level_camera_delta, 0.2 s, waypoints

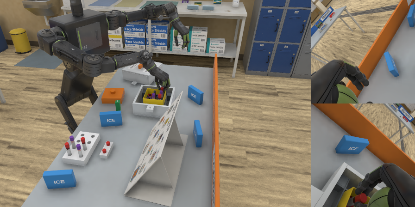R 29 753 1253, 0 100 -3, 98 -1 -21, 13, tips 14 31 124, 24 57 126, 6 61 126, -10 43 56, -22 42 51. L 145 569 1457, 0 100 0, -77 0 64, 30, tips 15 -24 125, 23 -69 126, 6 -69 125, -10 -40 66, -22 -39 59. Base. Camera 865, -1 57 82, 100 1 0

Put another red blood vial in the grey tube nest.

R500493501500500500514t500495500i500509500m500505500r500499502l500499502 L500500500500500500501t500500500m500500500l500500500 B500500500
